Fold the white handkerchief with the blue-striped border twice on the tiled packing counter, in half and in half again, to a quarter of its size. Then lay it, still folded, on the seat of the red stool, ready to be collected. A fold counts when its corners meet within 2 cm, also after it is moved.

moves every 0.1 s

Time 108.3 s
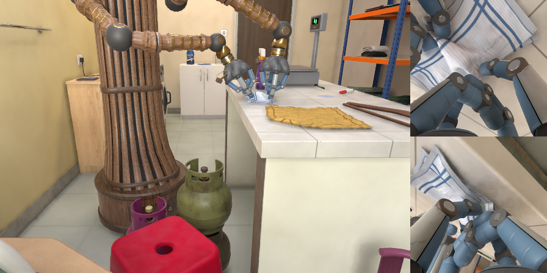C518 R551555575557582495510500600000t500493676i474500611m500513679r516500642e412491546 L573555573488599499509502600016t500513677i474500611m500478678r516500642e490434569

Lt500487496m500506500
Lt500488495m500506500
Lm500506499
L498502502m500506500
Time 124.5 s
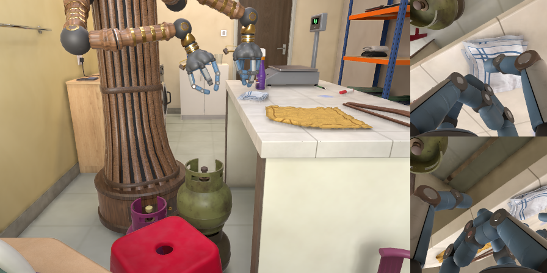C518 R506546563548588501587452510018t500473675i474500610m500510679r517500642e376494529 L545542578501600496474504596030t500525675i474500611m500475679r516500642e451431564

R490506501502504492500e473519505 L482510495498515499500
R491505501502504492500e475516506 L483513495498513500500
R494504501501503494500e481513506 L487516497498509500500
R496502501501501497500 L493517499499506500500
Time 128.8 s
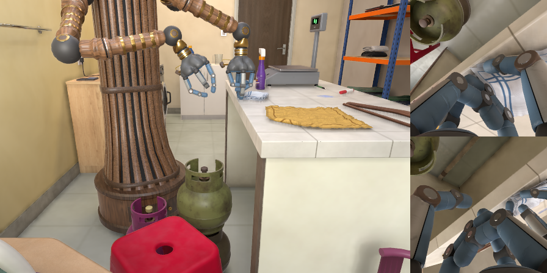C518 R504548563557582501582443504018t500473675i474500610m500510679r517500642e365502532 L539556576500599490492510599022t500524674i474500611m500482679r516500642e447440564

hold
hold
Lm501506499
Lm501506499
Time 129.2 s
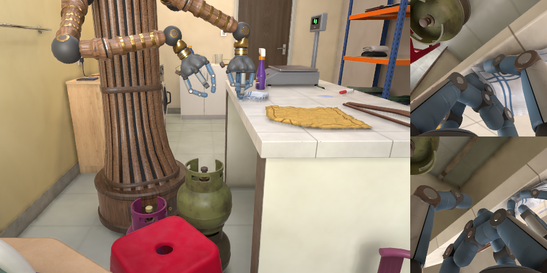C518 R504548563557582501582443504018t500473675i474500610m500510679r517500642e365502532 L539556576501599490492510599016t500524675i474500611m500488679r516500642e447440564

Lm501506499
Lm501507498
Lm500508496
Lm500507496
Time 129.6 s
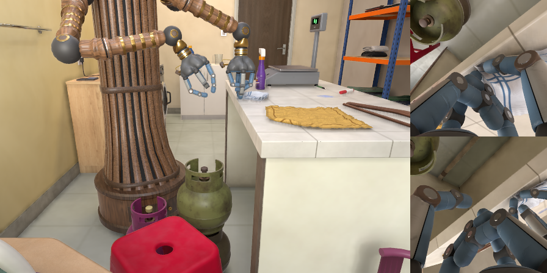C518 R504548563557582501582443504018t500473675i474500610m500510679r517500642e365502532 L539556576500599490492510599008t500524674i474500611m501496676r516500642e447440564

Lm499501499
Lm499497501
Lm499495502
hold
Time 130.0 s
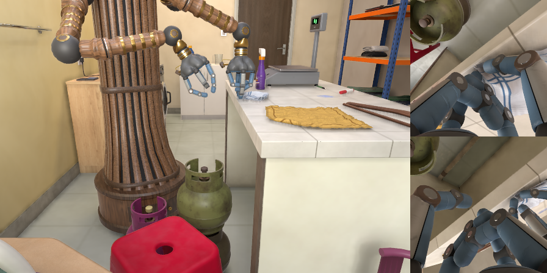C518 R504548563557582501582443504018t500473675i474500610m500510679r517500642e365502532 L539556576500599490492510599009t500524674i474500611m500495676r516500642e447440564

L500497501e502496499
L500490500
L500484500
L500482499
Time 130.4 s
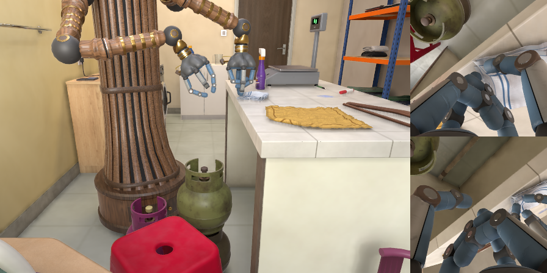C518 R504548563557582501582443504018t500473675i474500610m500510679r517500642e365502532 L539551576501599490492510599012t500525675i474500611m500493677r516500642e447437564

L507483502501502500500
L513487505502503500500
L509494504
hold
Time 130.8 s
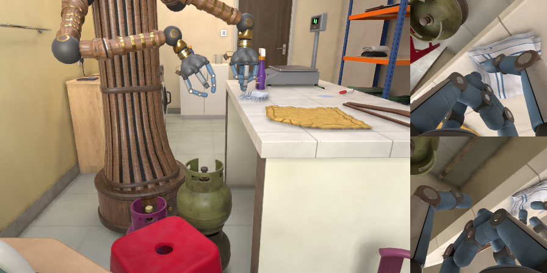C518 R504548563557582501582443504018t500473675i474500610m500510679r517500642e365502532 L543547577500600492495508600012t500525675i474500611m500493677r516500642e449435564

hold
L510496505502503500500
L522493509504505500500
L525494510504505500500
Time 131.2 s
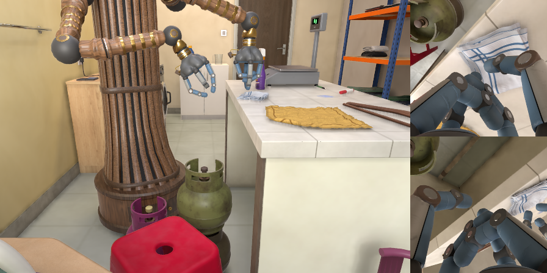C518 R504548563557582501582443504018t500473675i474500610m500510679r517500642e365502532 L549545579500600495500505600012t500525675i474500611m500493677r516500642e453436564

L522495509503505499500e521505500
L520496509503505499500e519503500
L518497509503505500500
L511498506
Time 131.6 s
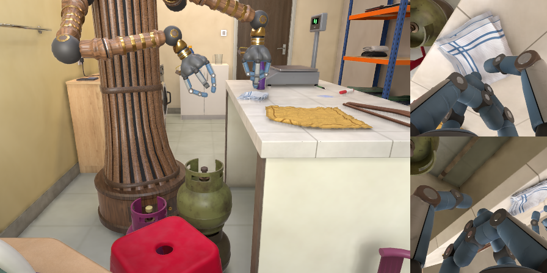C518 R504548563557582501582443504018t500473675i474500610m500510679r517500642e365502532 L558544583499600500507500600012t500525675i474500611m500493677r516500642e461438564

hold
L499499500500500499500
hold
Rt500505504i514500534m500514501r485500518
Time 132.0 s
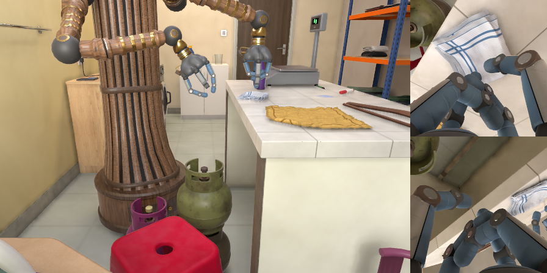C518 R504548563557582501582443504018t500473675i474500611m500510679r516500643e365502532 L558544583500600500508500600012t500525675i474500611m500493677r516500642e461439564

Rt500499504i578500574m500518500r416500545
Rt500493503i658500554m500522500r343500515
Rt500483503i660500515m500522501
Rt500488500m500519500
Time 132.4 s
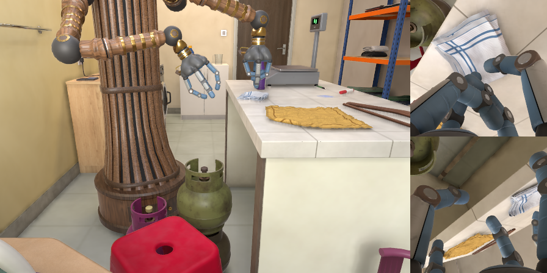C518 R504548563557582501582443504052t500463680i625500673m500535680r371500671e365502532 L558544583500600500507500600012t500525675i474500611m500493677r516500642e461439564

Rt500484499i534500480m500518499r474500482
Rt500487498i511500491m500518499r490500491
Rt500484500m500519500r495500496
Rt500481500m500519500
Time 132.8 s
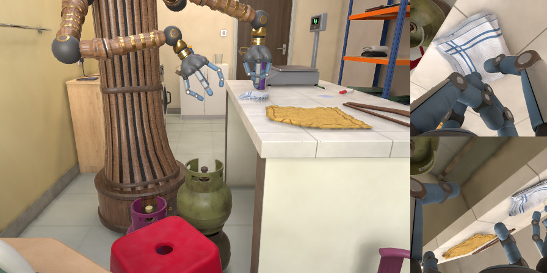C518 R504548563557582501582443504092t500445679i646500658m500557679r358500661e365502532 L558544583500600500507500600012t500525675i474500611m500493677r516500642e461439564

Rt500480500m500519500r495500496
Rt500480500m500519500
Rt500481500m500519500
Rt500483500m500518500r499500499
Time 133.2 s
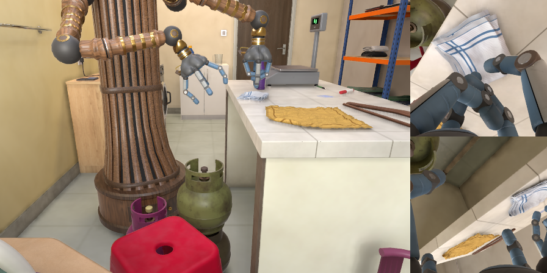C518 R504548563557582501582443504135t500423679i646500657m500577679r356500659e365502532 L558544583500600500507500600012t500525675i474500611m500493677r516500642e461439564

Rt500486500m500518500r498500498
Rt500484500m500517500
Rt500482500m500514500
Rt500485500m500511500r497500497
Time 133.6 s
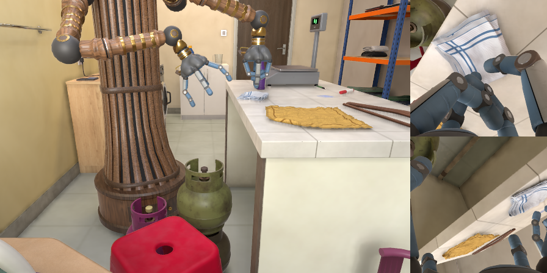C518 R504548563557582501582443504183t500398679i646500657m500600679r356500660e365502532 L558544583500600500507500600012t500525675i474500611m500493677r516500642e461439564

Rm500510500
Rt500496500m500508500
Rt500497500
Rt500497500
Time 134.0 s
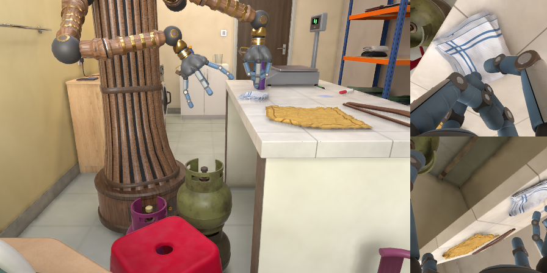C518 R504548563557582501582443504195t500391679i646500657m500610679r356500660e365502532 L558544583500600500507500600012t500525675i474500611m500493677r516500642e461439564

R499500501500500499500t500506500m500497500r498500498
R499503502500500495500t500513500m500491500 L501500500500502503500
R499507503500500491500m500489500 L503500500500503505500
R500509504501501488500t500508499m500490499 L505499500500504506500
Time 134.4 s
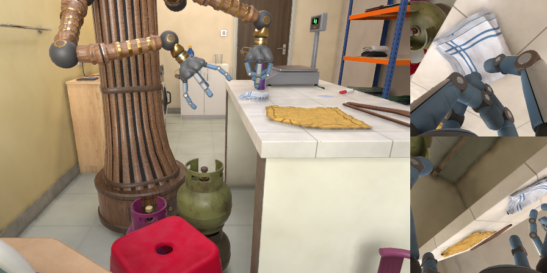C518 R504550564563578501578437504180t500402679i646500657m500601680r357500660e361507534 L559544583496600500510500600012t500525675i474500611m500493677r516500642e465439564

R500511505501501486500t500505499m500490499 L505499499500505508500
R502511506500500485500t500505500m500489500 L506500499500505508500
R504510507500500485500t500505500m500488500 L506502499500505508500
R506510508501501485500t500507500m500488500 L505503499500505508500
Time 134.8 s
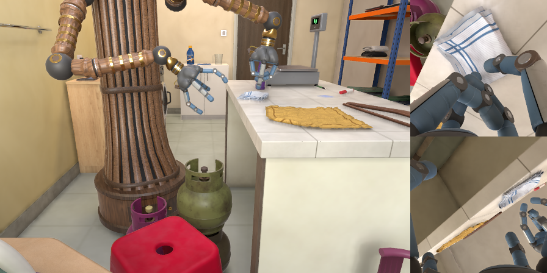C518 R506554567580560502560420503157t500409679i646500658m500586679r357500661e349519544 L561545582483598502518502598012t500525675i474500611m500493677r516500642e475439565

R509510509501501485500t500507500m500488500 L505503499500504508500
R513509510501501485500t500508500m500488500 L505504499500504508500
R517508512501501485500t500507500m500488500 L506505499500505508500
R523508514500501486500t500508500m500488500 L505509499500505508500e528507508
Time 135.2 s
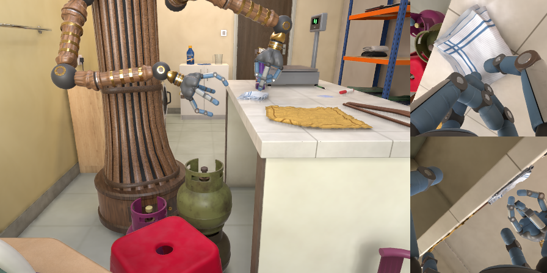C518 R512558570590544502544410501136t500418679i646500658m500573679r357500661e345531559 L563547581472596503524504597012t500525675i474500611m500493677r516500642e486441568

R529506516500500487500t500508500m500488500e518518528 L504511499500504507500
R527504516500500492500t500509500m500488500e521516519 L503511500499502504500
R521502512500501496500t500508500m500488500e521511512 L500510500
R516498507t500510500m500488500e517502506 L499506499
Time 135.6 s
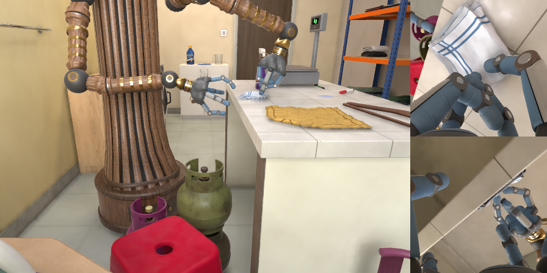C518 R525559577595531501531405501108t500430679i646500658m500557679r357500661e353537568 L565552581466594504527506596012t500525675i474500611m500493677r516500642e493445570

R512498503t500512500m500488500e515499501 L498506501
R511497500t500512500m500488500e514498498 L499506501
R511496500t500512500m500488500e514497497 L499506501500500500500
R509494500t500512500m500488500e512497497 L498504500
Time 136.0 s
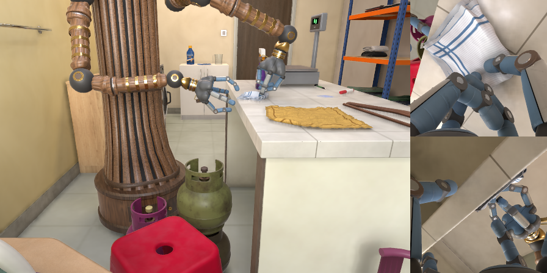C518 R530558577595531501531405500082t500443679i646500658m500545679r357500661e359537569 L564555581466594504527506596012t500524675i474500611m500493677r516500642e493447570

R506493499500500500500t500512500m500487500e508497496 L496501500500499500500
R502493499t500512500m500487500e505498496 L492501501500497500500
R500495500t500512500m500494500e503498497 L489501501500495500500
Rt500512500m500494500e502498498 L487500500500493500500
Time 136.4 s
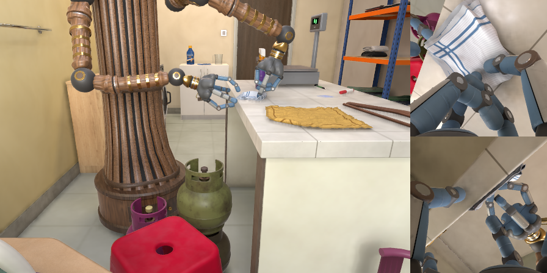C518 R532556577595531501531405500051t500461679i646500658m500531679r357500661e361536568 L562555581465594502522506597010t500524674i474500611m500494676r516500642e492447570

Rt500512500 L486500500500493500500m500498501
Rt500502499m500495498 L486501501500493500500
Rt500508496i497500502m500485493r499500499 L485500501500492500500e494495498
Rt500504500i499500500m500500499r497500497 L485500501500492500500
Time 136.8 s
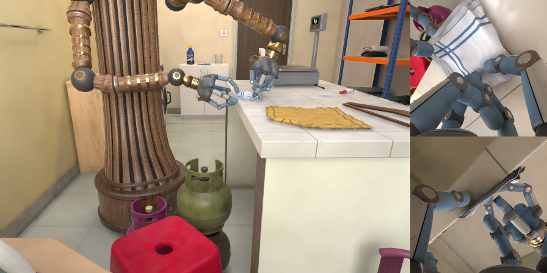C518 R532556577595531501531405500031t500470677i644500659m500521676r358500661e361536568 L556555581465594498511506599011t500524674i474500611m500494676r516500642e488444568

Rt500506498i498500501m500494497r498500498 L486501501500493500500
Rt500511495i495500504m500486493r501500500 L486500501500493500500
Rt500499502i502500499m500505503r496500496 L485500501500493500500
Rt500499501i501500499m500502501r495500496 L487500500500494500500
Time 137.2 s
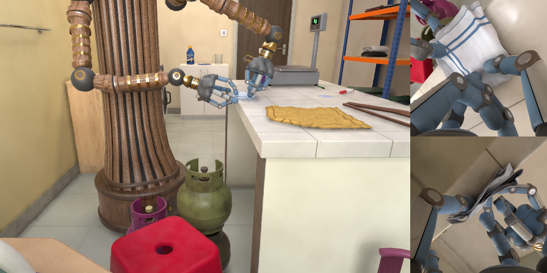C518 R532556577595531501531405500023t500476677i644500659m500518675r361500664e361535568 L551555581466594495500505600010t500524674i474500611m500494676r516500642e483442567

Rt500494504i504500497m500513506r496500497 L491500500500495500500
Rr497500497 L494501501
Rr496500496
hold
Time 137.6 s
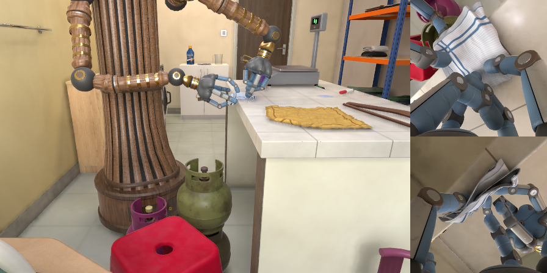C518 R532556577595531501531405500035t500472679i646500657m500527679r356500660e361535568 L549556581466594494497505600010t500524674i474500611m500494676r516500642e482442567

hold
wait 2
R498499500
hold
hold
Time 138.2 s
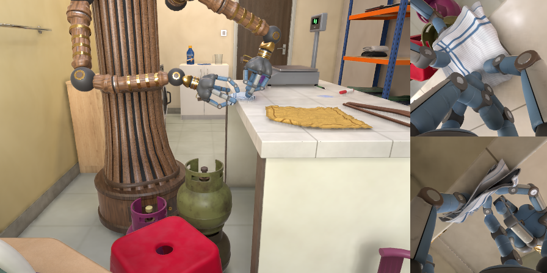C518 R532556577595531501531405500036t500472679i646500657m500527679r354500658e361535568 L549556581466594494497505600010t500524674i474500611m500494676r516500642e482442567

R499499501
hold
Rt500503500m500497500
R499498501t500505500m500495500
Rt500505500m500495500
R498498500t500505500m500495500
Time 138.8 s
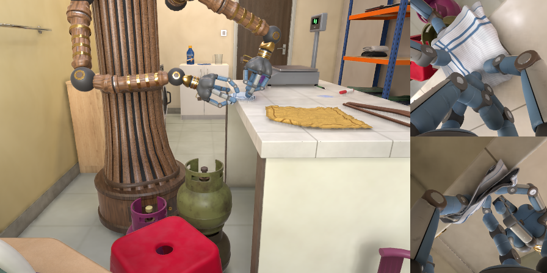C518 R532556577595531501531405500027t500477679i646500657m500523679r354500658e361535568 L549556581466594494497505600010t500524674i474500611m500494676r516500642e482442567

R498498500t500505500m500495500
R498498500t500505500m500495500
R498498501t500505500m500494500
Rt500505500m500494500
